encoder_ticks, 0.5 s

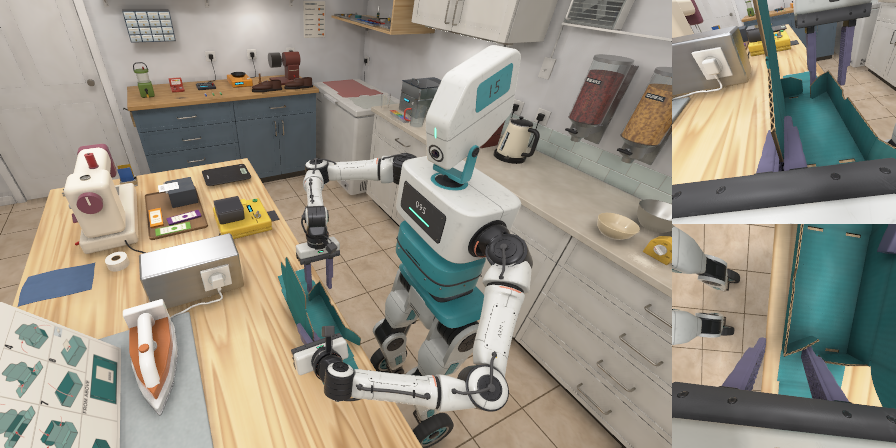R joints 79 35 -83 109 84 -85 -18, 421 -83 33, 1 15 -99, 100 1 1, 56. L joints 51 40 -54 78 122 -64 -77, 529 71 60, 3 -91 -42, -100 -2 -1, 2. Torso joints 398. Base. Camera 704 656 874, -33 -73 -59, -92 38 4
2948,2445,1102,3283,3000,1082,1846,56,2626,2508,1429,2932,3434,1321,1177,2,398,0,0,2048

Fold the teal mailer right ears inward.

2960,2366,1088,3254,2983,1055,1898,16,2624,2507,1430,2930,3435,1321,1171,0,398,0,0,2048
